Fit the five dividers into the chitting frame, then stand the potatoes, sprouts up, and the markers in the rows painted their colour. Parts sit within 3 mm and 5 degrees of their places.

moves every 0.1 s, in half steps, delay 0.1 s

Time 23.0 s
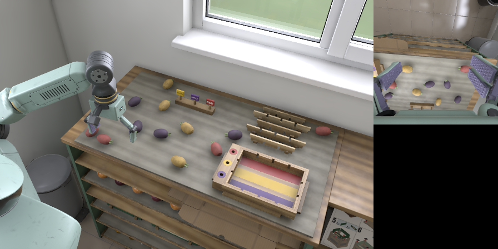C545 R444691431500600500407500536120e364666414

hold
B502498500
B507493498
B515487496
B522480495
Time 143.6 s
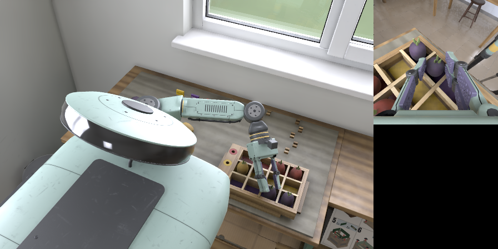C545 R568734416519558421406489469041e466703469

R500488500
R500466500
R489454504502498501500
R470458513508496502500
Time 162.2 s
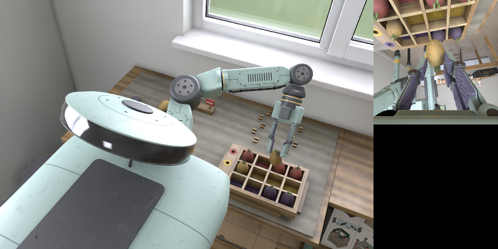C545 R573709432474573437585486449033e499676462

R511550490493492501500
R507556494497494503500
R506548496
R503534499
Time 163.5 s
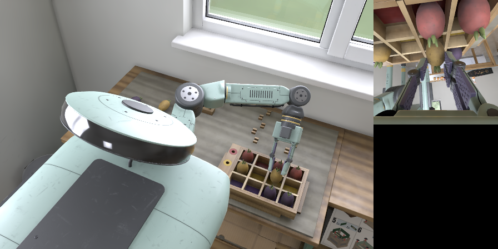C545 R576729429473568432587487452033e502686465

R500526500
R500516500
hold
hold
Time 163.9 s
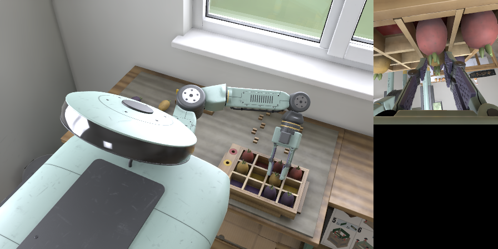C545 R576734429472569433586488451033e503689466

R500500500500500500511
hold
hold
hold
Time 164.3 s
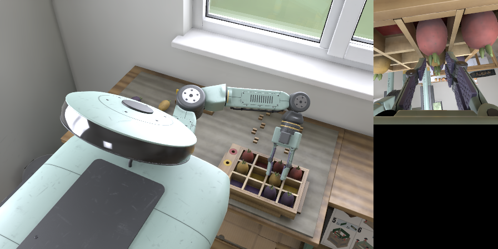C545 R576734429472569433586488451042e503689466

R500496500
R500474500
R500450500
R500438500
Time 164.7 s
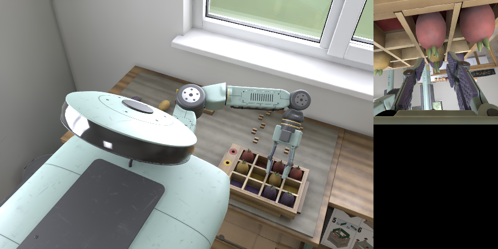C545 R576730429472569433586488451044e503688466

R500442500
R500464500
hold
hold
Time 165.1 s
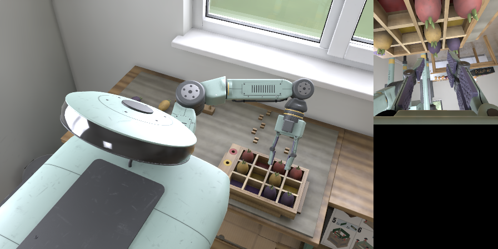C545 R576720429472569433586488451044e503683464

hold
B500501500
B500505500
B499509500
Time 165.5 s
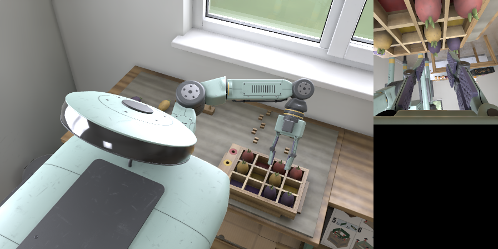C545 R576720429472569433586488451044e503683464

B499514500
B499519500
B500523500
B500527500
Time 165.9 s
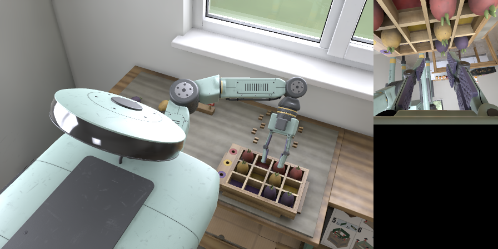C545 R569720432472569433586488451044e498683466

B499530500
B499534500
B499537500
B499539500
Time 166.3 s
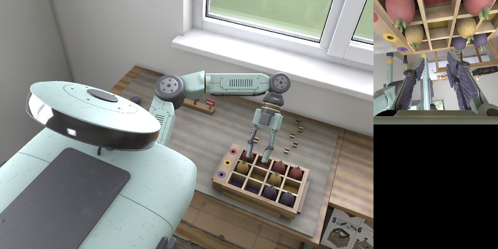C545 R557720438472569433586488451044e486683472

B499541500
B499542500
R500500500 B498543500
B498542501
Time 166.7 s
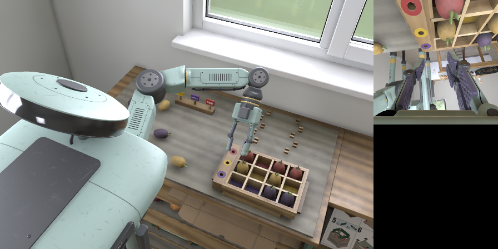C545 R540720446472569433586488451044e469683480

B499542501
B499541500
B499540500
B499537500
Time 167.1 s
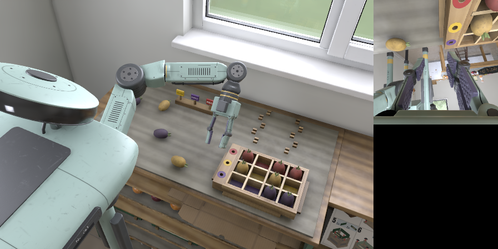C545 R523720453472569433587488451044e452683487

B499535500
B499532500
B499529500
B500525500
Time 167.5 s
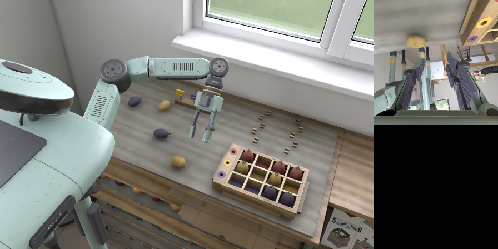C545 R509720460472569433587488452044e438683494

B500521500
B500517500
B499512500
B499507500
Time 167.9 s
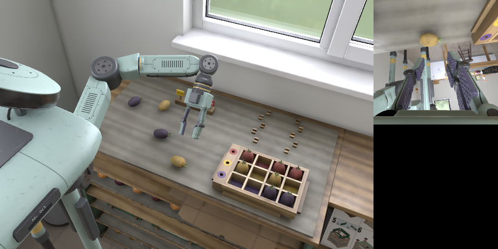C545 R502720463472569433587487452044e429683498

hold
hold
R495502502
R468504512503498499500
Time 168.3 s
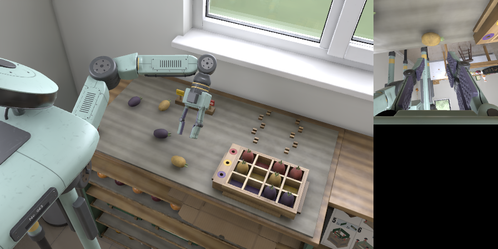C545 R501720464472569433587488451044e428683498

R439506523507496499500
R416508530509496500500
R405510534510496498500
R399512537512494499500
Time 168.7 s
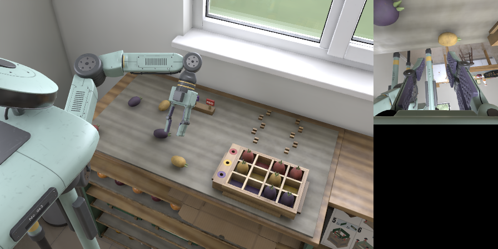C545 R486722469475572436588489453044e415681500

R401512538511494501500
R401512538511496501500
R399512537511496501500
R400510536511496501500
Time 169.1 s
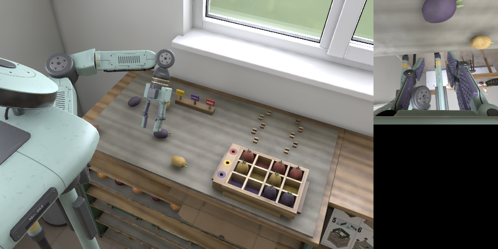C545 R464725477478578441590492457044e391679497

R399512537511496501500
R402512536511496501500e415498461
R399512537511496501500e415496454
R400510536511496501500
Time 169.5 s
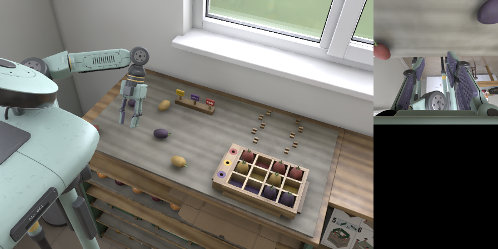C545 R442727485481583447591495460044e371678489

R399512537511496501500
R401512538511498501500
R405512535511498501500
R426508528508498502500
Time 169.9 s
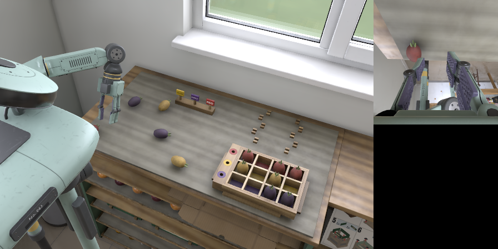C545 R420730493483587453593498462044e354680479

R452506518505498503500
R478502510
R492500503502500501500
R500500500
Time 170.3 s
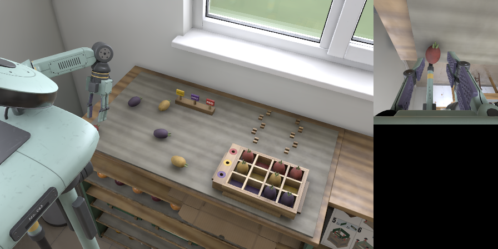C545 R411731496483588456593500463044e347681473

hold
hold
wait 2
R502498501
hold
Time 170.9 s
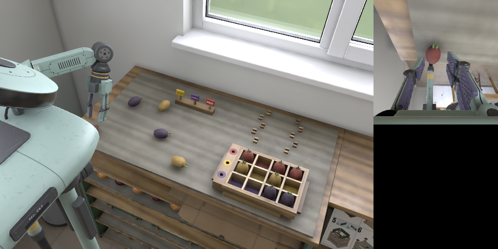C545 R411731496483588456593500463044e347681473

hold
hold
R496520498500500500506
R495540496
R494546495500502500500
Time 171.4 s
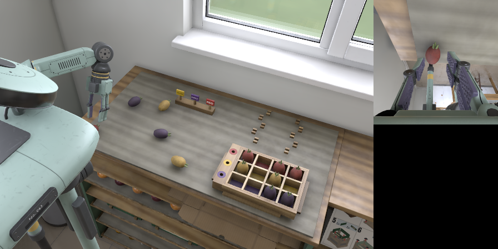C545 R411732496483588456593500463044e347682473

R492544494e494506495
R494534495e498488490
R495522496e500484491
R497510497e502492496
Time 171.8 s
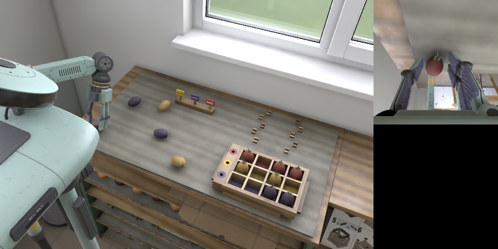C545 R410742495482588456593500463050e345683472

R498504499e499498497
hold
hold
R500500500500500500476
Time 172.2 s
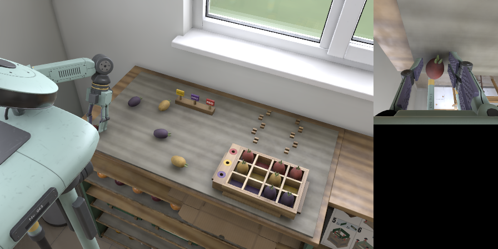C545 R409743495482588456593500462050e345682471

hold
hold
hold
hold
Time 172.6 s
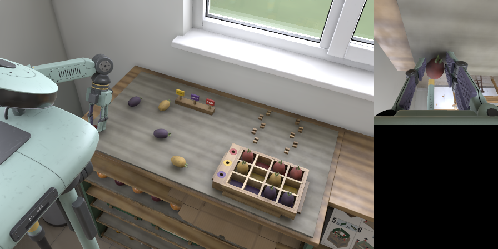C545 R409743495482588456593500462038e345682471

hold
hold
hold
R500496500
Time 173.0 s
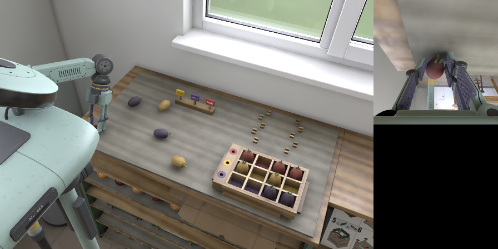C545 R409743495482588456593500462037e345682471

R500476500
R503456499
R515446496503500497500
R531448490506500496500
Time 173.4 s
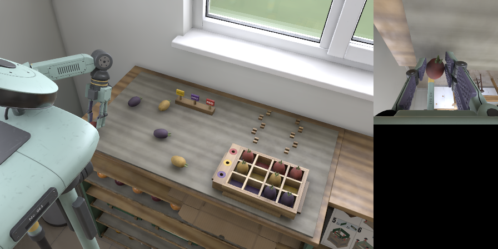C545 R410737495483589457593500463037e346680471

R554460483514500493500
R574472477519502491500
R592482472521502488500e522492519
R602488470525500485500e525508531
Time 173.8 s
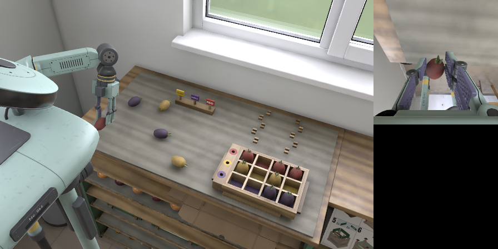C545 R423729490487594468592500462037e349673470

R603490468525500483500e530518540
R604488466525500483500e539522549
R603490468525500485500e551522556
R605490469525500485500e564506552
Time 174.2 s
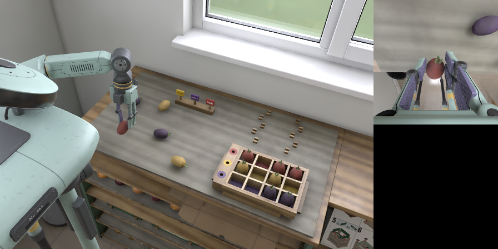C545 R446726483498599487592497461037e356676478

R603490468525500485500e572504549
R605488467527500484500e584508552
R605488469525500483500e593506547
R605488469525500483500e602504542
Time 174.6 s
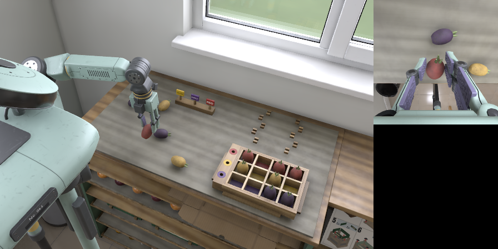C545 R468724476508599506592495460037e373677490

R603488468525500483500e614504535
R603488468525498483500e615494522
R605488469527498484500e622490512
R605488469527498484500e623488501
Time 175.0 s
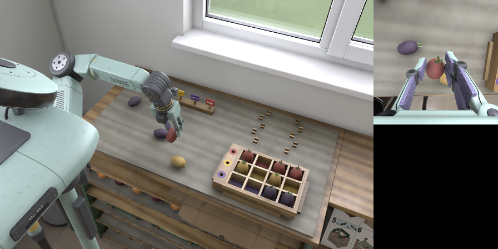C545 R491721469520595525591492460037e397676497

R605488467525500483500e624494493
R605486467525500483500e622494483
R605486469527498484500e617486470
R605486469527498484500e619498467
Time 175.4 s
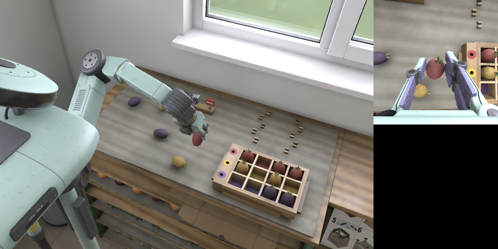C545 R513718462530586542590489459037e424674496

R605486469527498484500e611500459
R605488469527498484500
R603488468527498484500
R603486468525498483500e593504441
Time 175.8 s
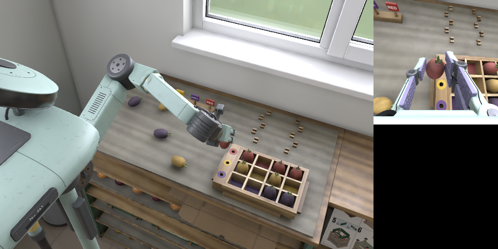C545 R536716455537572559590488458037e448672486

R602486470525498483500e591524445
R599492471525498483500e586520438
R588502472524498487500
R570516477518500489500
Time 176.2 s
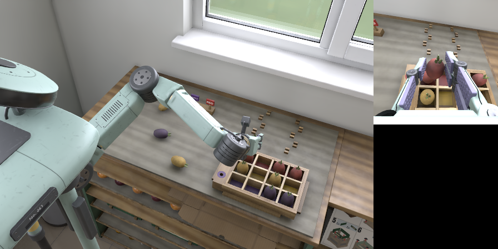C545 R557713448543556571589485458037e468674472

R550538488513500491500
R529552494509500495500
R514550498
R504536500
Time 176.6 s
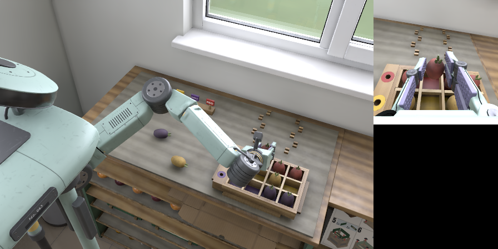C545 R567722444545547576589484457037e478679463

R499518502
R499506502500500500500
hold
R500500500
R500502500
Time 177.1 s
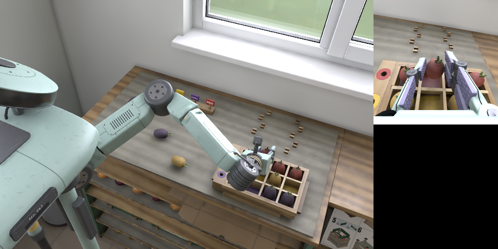C545 R567725445545547576589484457037e479681464

R496514498501500498500
R495528497501502498500
R496538498
R500538500
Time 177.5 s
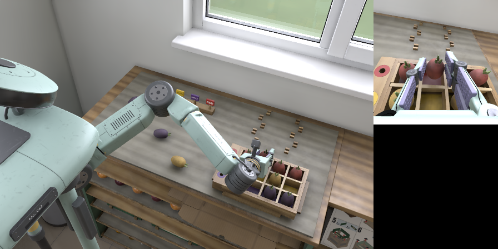C545 R566729444546546576588483456037e479683464

R501528498
R500514500
R500504500
hold
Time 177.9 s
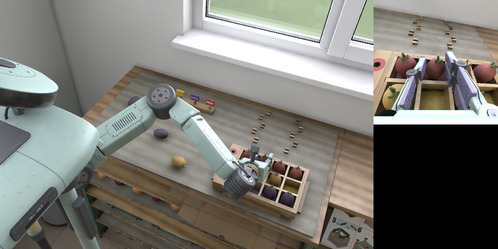C545 R567735444546546576588483456037e480686464

hold
R500500500500500500510
R500500500500500500507
hold
hold
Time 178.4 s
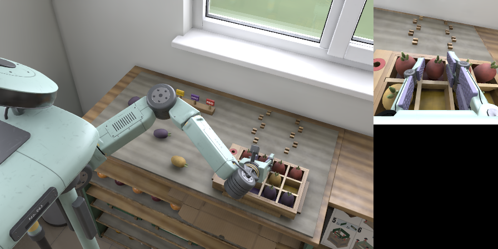C545 R567735444546546576588483456044e480686464

R500496500
R498478499
R497456501
R492446503497504501500
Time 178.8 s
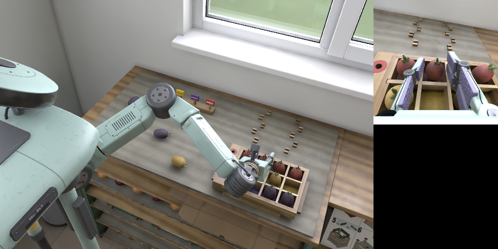C545 R566731444546546576588483456044e480685464

R486450507494508504500
R477462511490510507500
R468476516487514509500
R460488521484520515500
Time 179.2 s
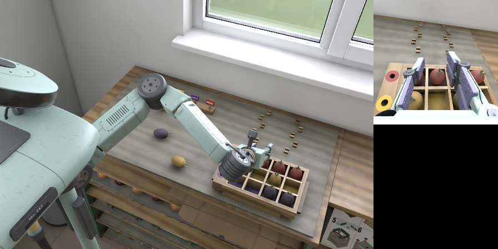C545 R562722446549552570586484451044e474679469

R451498526481524518500e430510571
R448506527479524517500e430536576
R445510528480526519500e426538570
R444510527481526522500
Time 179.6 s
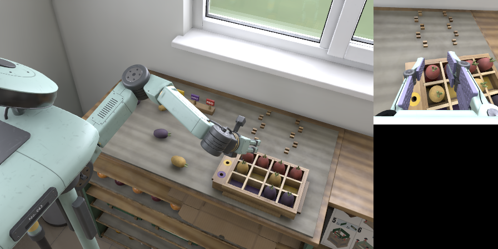C545 R552721451553567552578486439044e459681483

R443508529481526522500
R443510529481524522500
R444512527482524525500
R444510525482524525500
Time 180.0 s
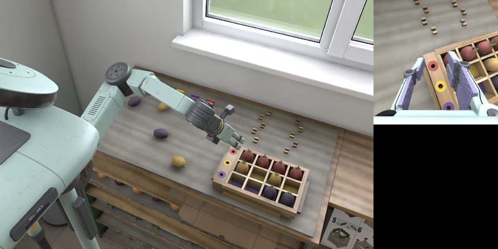C545 R539723457549581532567489426044e443687495

R444510527484524526500e443514522
R443510529486524526500e450510517
R443510529486524526500e458514514
R443510529487524527500
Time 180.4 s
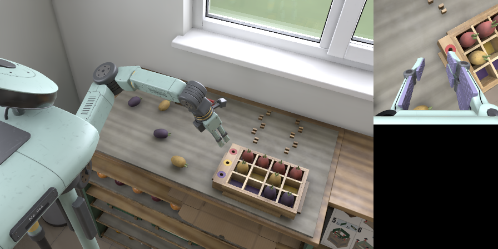C545 R526725463537592514554491416044e430690500

R443508529489524528500
R441508528491524529500
R443510529491524529500
R441510528493524530500e478484499
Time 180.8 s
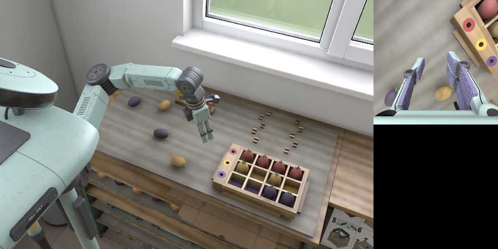C545 R514727469519598502539494408044e423693502

R441510528495522531500e475458493
R443506529495522531500e480456491
R443506529496522529500e483460490
R440508530497522530500e486470492
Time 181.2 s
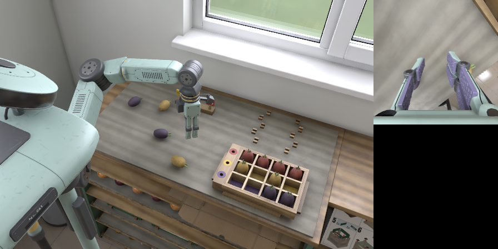C545 R501729476497600495523496403044e418687501

R443506529500522529500
R445506530500522529500e498484495
R447506529500520529500e494468489
R457504522501516522500e496470489
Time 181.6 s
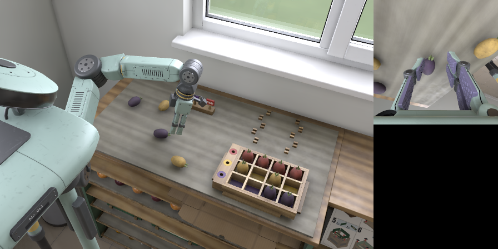C545 R488730482475597497507498400044e415683500

R472502513502510514500
R486502507501506507500
R497502501501502503500
R500500500
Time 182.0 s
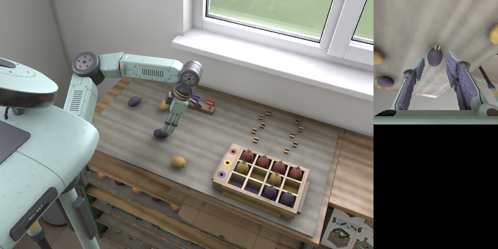C545 R483731485466594500500499400044e415679499

hold
R500502500500500500506
R498518499
R496536500
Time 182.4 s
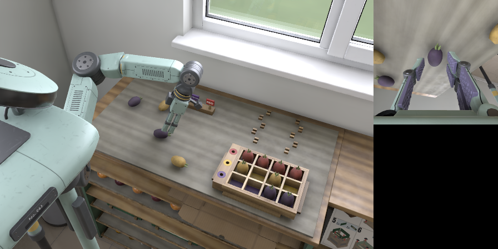C545 R483731485466594500500500400047e415679499

R496546500
R496544500
R494534499
R496522500
